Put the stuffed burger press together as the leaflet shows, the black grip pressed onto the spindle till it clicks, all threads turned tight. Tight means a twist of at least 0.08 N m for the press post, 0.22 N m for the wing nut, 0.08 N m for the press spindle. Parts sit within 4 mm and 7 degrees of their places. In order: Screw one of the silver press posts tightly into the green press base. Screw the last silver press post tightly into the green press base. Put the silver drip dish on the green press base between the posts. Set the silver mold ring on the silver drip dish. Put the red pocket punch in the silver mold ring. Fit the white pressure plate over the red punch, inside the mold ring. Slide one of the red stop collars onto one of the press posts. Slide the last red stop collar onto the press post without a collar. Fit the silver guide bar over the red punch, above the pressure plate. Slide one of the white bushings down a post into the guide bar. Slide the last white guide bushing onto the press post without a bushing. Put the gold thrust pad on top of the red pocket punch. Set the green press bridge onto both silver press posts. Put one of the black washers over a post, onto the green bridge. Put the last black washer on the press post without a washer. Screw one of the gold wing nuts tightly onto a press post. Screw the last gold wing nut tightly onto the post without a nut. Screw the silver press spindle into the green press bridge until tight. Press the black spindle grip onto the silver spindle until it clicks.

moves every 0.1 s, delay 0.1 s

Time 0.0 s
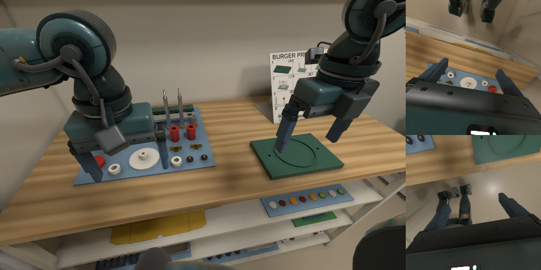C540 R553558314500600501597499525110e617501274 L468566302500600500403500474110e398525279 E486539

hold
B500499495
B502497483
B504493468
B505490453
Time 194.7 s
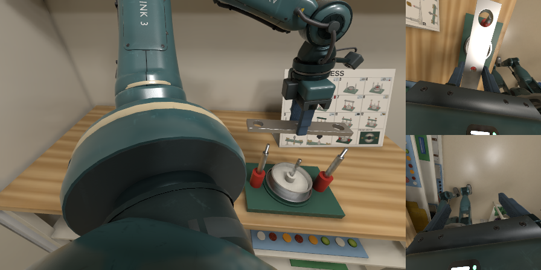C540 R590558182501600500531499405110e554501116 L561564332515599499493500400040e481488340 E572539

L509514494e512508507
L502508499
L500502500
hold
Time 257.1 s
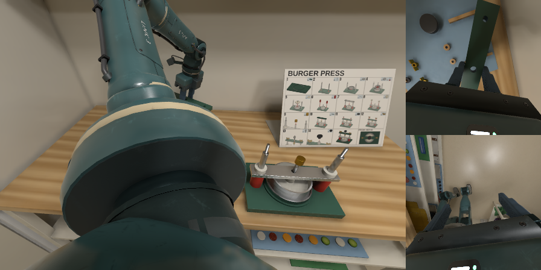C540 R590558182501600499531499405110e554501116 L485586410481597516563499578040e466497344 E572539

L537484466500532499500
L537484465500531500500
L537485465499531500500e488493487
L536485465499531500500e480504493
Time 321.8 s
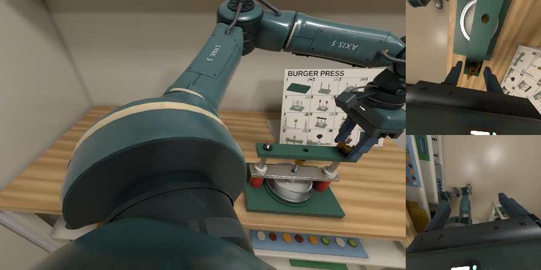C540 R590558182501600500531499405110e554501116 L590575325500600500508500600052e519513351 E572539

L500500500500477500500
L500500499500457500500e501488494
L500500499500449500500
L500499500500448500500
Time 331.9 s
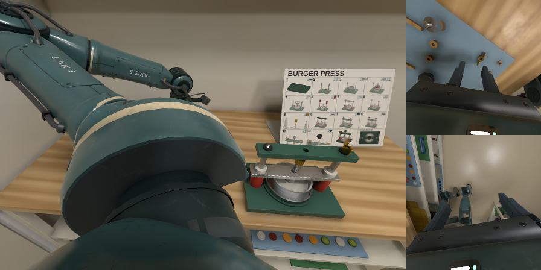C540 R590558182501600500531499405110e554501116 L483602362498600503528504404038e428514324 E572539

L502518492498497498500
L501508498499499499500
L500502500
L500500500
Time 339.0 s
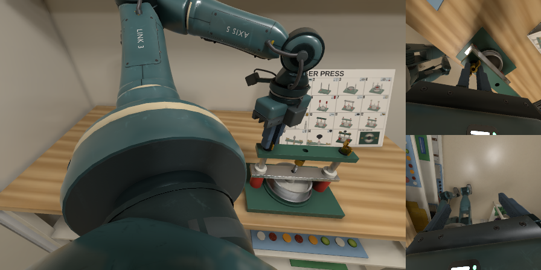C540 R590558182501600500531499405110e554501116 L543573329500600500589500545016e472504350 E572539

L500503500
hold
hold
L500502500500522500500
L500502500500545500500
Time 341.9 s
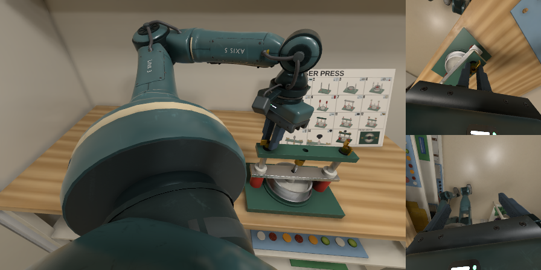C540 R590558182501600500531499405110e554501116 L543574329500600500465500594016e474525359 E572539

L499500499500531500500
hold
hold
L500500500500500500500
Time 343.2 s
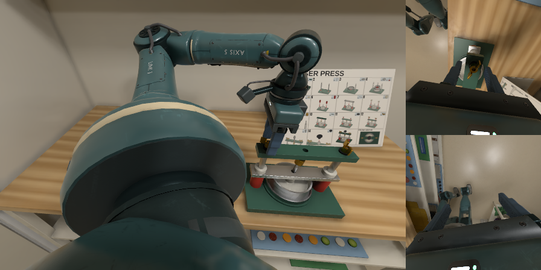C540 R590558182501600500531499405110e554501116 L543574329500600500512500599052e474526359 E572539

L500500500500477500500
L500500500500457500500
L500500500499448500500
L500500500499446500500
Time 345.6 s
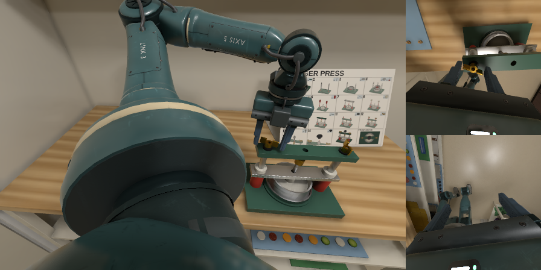C540 R590558182501600500531499405110e554501116 L542574329501600500597499476052e472512354 E572539

L500500500500446500500
L500500500500450500460
L500500500500469500460
L500500500500490500460
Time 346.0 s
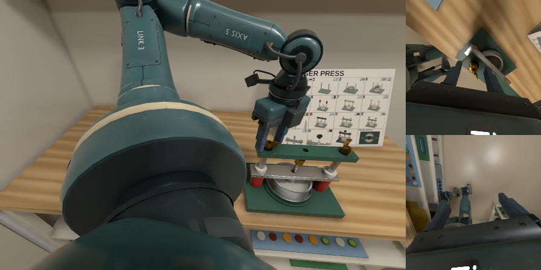C540 R590558182501600500531499405110e554501116 L543574329500600501587499549047e472505351 E572539

L500500500499498500460
L500500500499500500467
hold
hold
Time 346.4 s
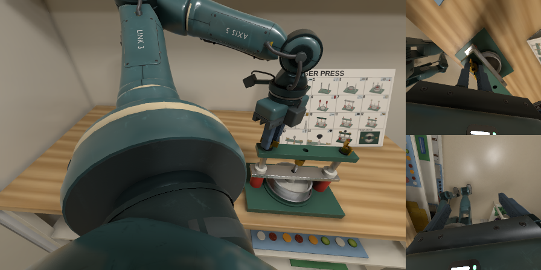C540 R590558182501600500531499405110e554501116 L543574329500600500585500553017e472504351 E572539

hold
L500500500500504500500
L500500500501523500500
L500500500501544500500
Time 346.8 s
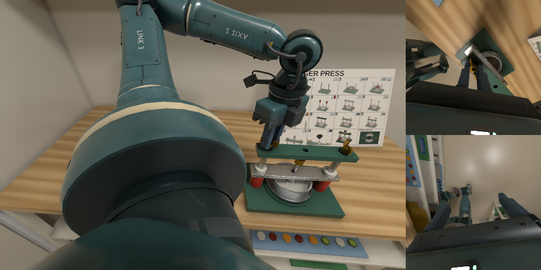C540 R590558182501600500531499405110e554501116 L543574329500600500588500547016e472505351 E572539

L500500500500553500500
L500500500500554500500
L500500500500554500500e500519508
L500500500500554499500
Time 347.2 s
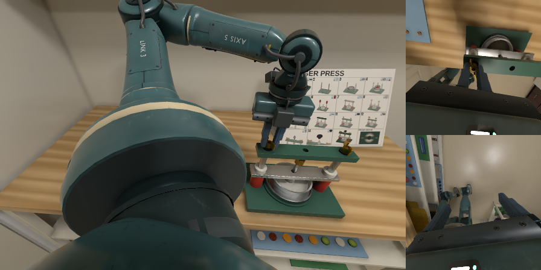C540 R590558182501600500531499405110e554501116 L542574329500600500595500470016e472511354 E572539

L501500500500554499500
L501500500500555500500
L501500500500554500500
L501500500500554499500
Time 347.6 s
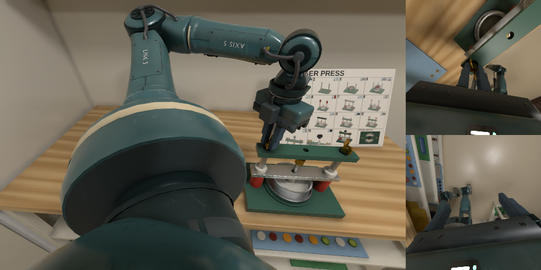C540 R590558182501600500531499405110e554501116 L542574329500600500542500409016e472517356 E572539

L501500500500554499500
L501500500500554499500
L501500499500554499500
L501500499500555500500
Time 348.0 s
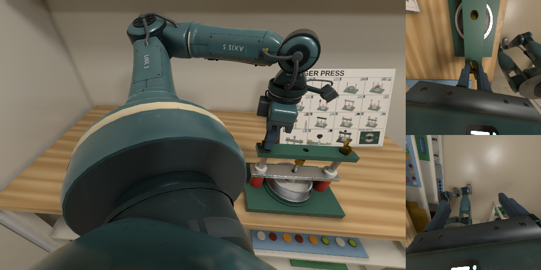C540 R590558182501600500531499405110e554501116 L542574329500600500462500408016e473521357 E572539

L501500499500555500500e501508503
L500500499499554500500
L500500499499554500500
L500500499499555500500
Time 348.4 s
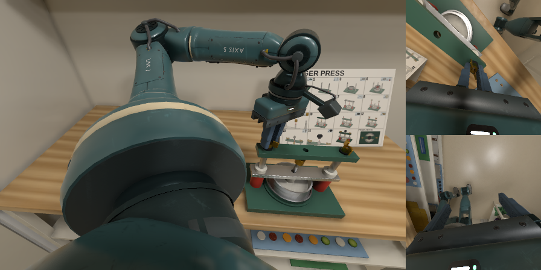C540 R590558182501600500531499405110e554501116 L542574329500600500406500465016e473523358 E572539

L500500499500554500500
L500500499500554500500
L500500499499554500500
L500500499499554500500
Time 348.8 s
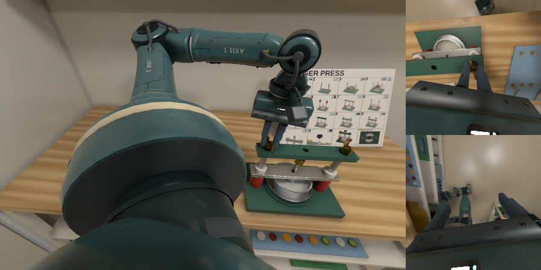C540 R590558182501600500531499405110e554501116 L543574329500600500411500546016e473524358 E572539

L500500499500554500500
L499500499500554500500
L499500499500554500500
L499500500500550500500
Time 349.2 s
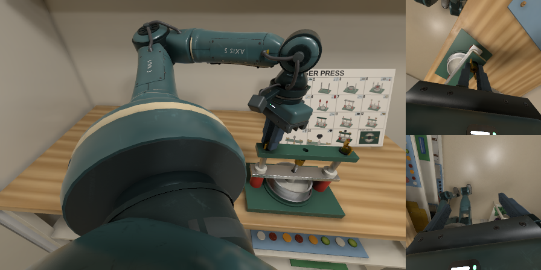C540 R590558182501600500531499405110e554501116 L543574329500600500474500597016e474525359 E572539

L499500500500532500500
hold
hold
hold
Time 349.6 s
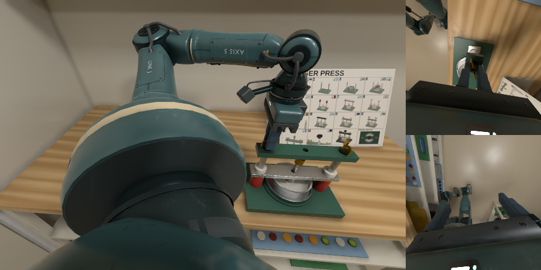C540 R590558182501600500531499405110e554501116 L543574329500600500512500599016e474525359 E572539

L499500500500500500536
hold
hold
hold
hold
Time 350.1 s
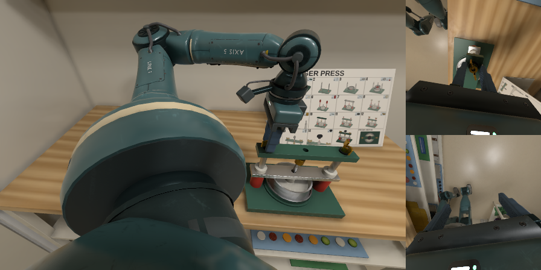C540 R590558182501600500531499405110e554501116 L542574329500600500513500599035e474525359 E572539

hold
hold
hold
L500500500500487500500e500503501
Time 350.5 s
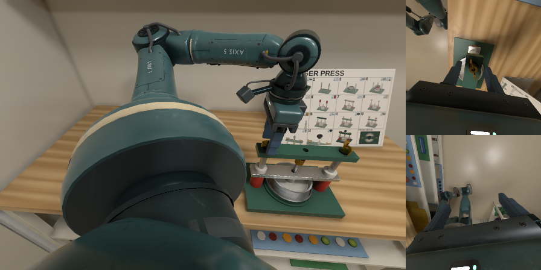C540 R590558182501600500531499405110e554501116 L542574329500600500512500599052e474525359 E572539

L500500500500464500500
L500501500500448500500
L500500500500443500500
L500500500499443500500
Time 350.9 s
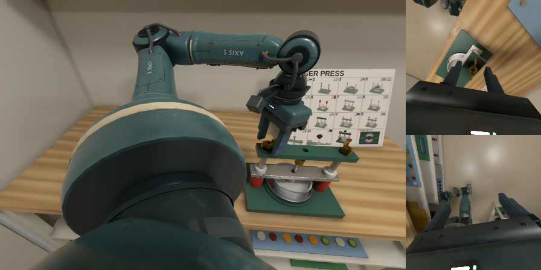C540 R590558182501600500531499405110e554501116 L542574329500600500456500590052e474526359 E572539

L500500500499443500500
L500500500500444501500e500499500
L500500500500443501500
L500500500500443500500
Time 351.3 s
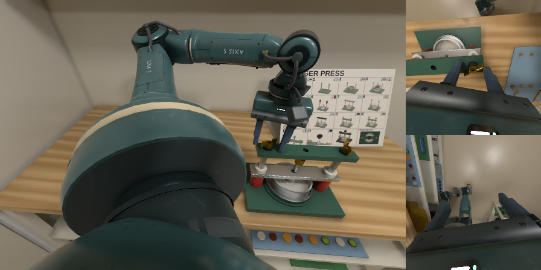C540 R590558182501600500531499405110e554501116 L542574329499600499403500525052e473525359 E572539

L500499500500443500500
L500500500500443500500
L500500500500443500500
L500500500500443500500
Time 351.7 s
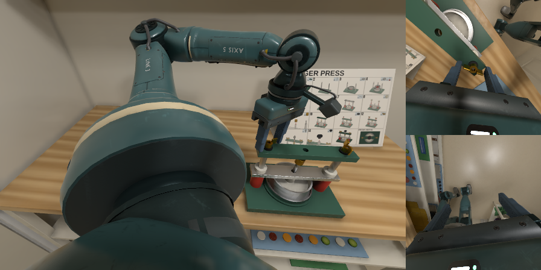C540 R590558182501600500531499405110e554501116 L542574329500600499419500442052e473523358 E572539

L500500499500443500500e500496499
L500500499500443500500
L500500500500444500500
L500500500500443500500
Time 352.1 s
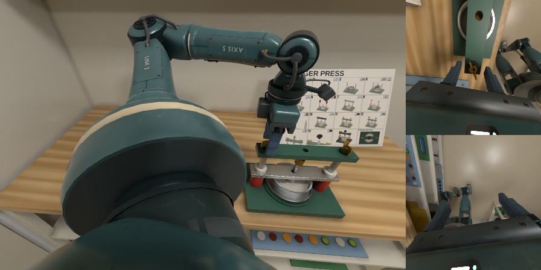C540 R590558182501600500531499405110e554501116 L542574329501600500492500400052e472522358 E572539

L500500500500443500500
L500500500500442500500e500492497
L500500500500443500500
L500500500499443500500
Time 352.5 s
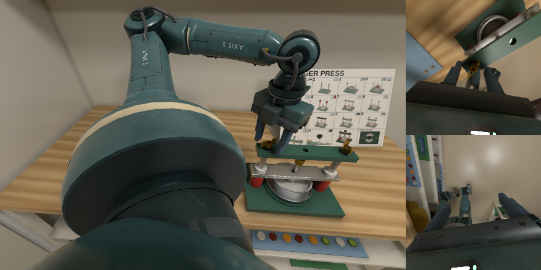C540 R590558182501600500531499405110e554501116 L542574329501600500571500430052e472518356 E572539

L500499500500444500500
L501500500500443500500
L501500500500443500500
L500500500500455500460
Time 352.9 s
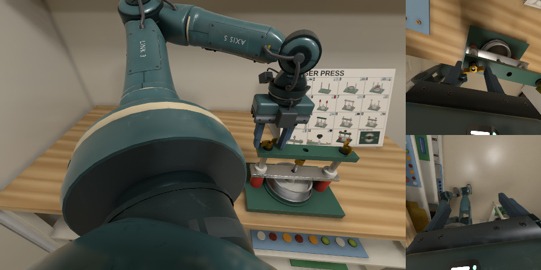C540 R590558182501600500531499405110e554501116 L543574329500600500600499509052e472511354 E572539

L500500500500479500460
L500500500499495500460
L500500500499500500490
L500500500500514500490
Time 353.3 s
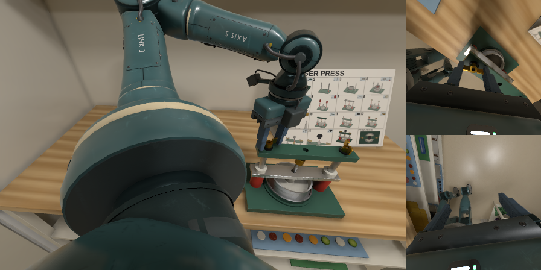C540 R590558182501600500531499405110e554501116 L543574329500600500592500538043e472507352 E572539

L500500500500537500490e500515507
L500500500500552500500
L500500500500555500500
L500500500500556500500
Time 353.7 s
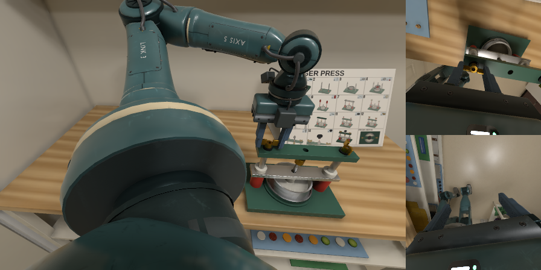C540 R590558182501600500531499405110e554501116 L543574329500600500598500480043e472512354 E572539

L500500500500556500500
L500500500500558500500
L500500500500557500500
L500500500500556499500
